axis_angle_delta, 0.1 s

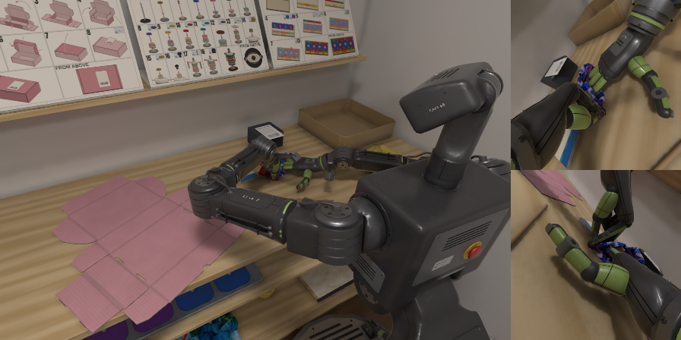R 556 -13 718, 26 18 -95, 65 69 31, 95, tips 120 35 37, 26 139 101, 4 150 106, -18 144 97, -24 37 55. L 560 75 766, 5 -4 -100, -75 66 -6, 0, tips 14 -48 123, 23 -46 124, 5 -51 126, -10 -43 56, -22 -42 51. Base. Camera -291 546 1466, 75 -34 -57, -40 -91 2

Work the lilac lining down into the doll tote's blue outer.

right position: 0.0 0.0 0.0; rotation: 0.93 0.28 -0.26 0.1; gripper: 9.5; index: 0.0 0.0 0.0; middle: 0.0 0.0 -0.1; ring: 0.0 0.0 0.0; little: 0.0 0.0 0.0
left position: -0.2 0.0 -0.3; rotation: 0.17 0.99 0.00 0.5; thumb: 0.7 -3.6 -2.4; index: -0.7 1.8 -1.0; middle: -0.1 2.2 -1.5; ring: 0.0 0.0 0.0; little: 0.1 0.1 0.0
